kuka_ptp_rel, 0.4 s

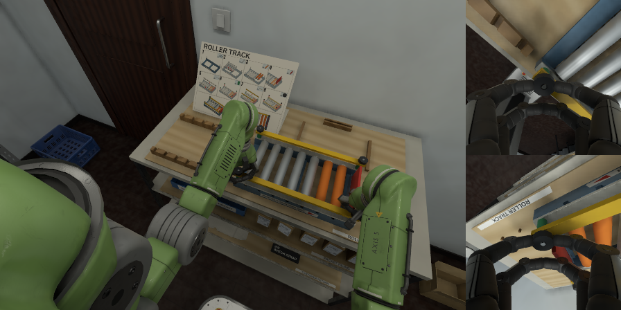R joints -6 -32 83 59 133 113 83, 520 -197 979, 31 -14 -94, 44 90 1, 22, tips 18 -19 131, 18 19 131, -18 5 130, -18 -5 130. L joints -1 -15 78 45 125 146 -103, 488 177 973, -6 -6 -100, 69 -72 0, 22, tips 18 19 130, 18 -19 130, -18 -6 129, -18 4 129. Torso joints 783. Base. Head 24 52. Camera 101 31 1623, 56 25 -79, 41 -91 0

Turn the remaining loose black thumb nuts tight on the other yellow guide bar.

R: GRIP(7.4)
L: PTP_REL {A1 0.14, A2 -0.56, A3 1.38, A4 -1.37, A5 0.35, A6 -0.41, A7 -5.12}
L: GRIP(7.1)
L: SET_index({index_x -1.0, index_y 0.1, index_z 0.0})
